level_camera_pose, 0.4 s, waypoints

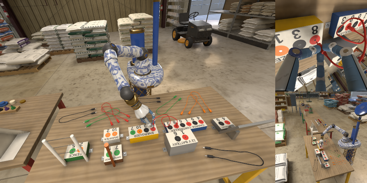R 52 613 486, 53 83 -19, 77 -56 -30, 8, tips 0 -9 144, 12 4 145, -12 5 145. Base. Camera 714, -3 60 80, 100 6 0
R513653372553583481577444470008t500500500i500500500m500500500 B500500500

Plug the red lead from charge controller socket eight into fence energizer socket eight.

R513656372553582481576443469000i487498493m513499494
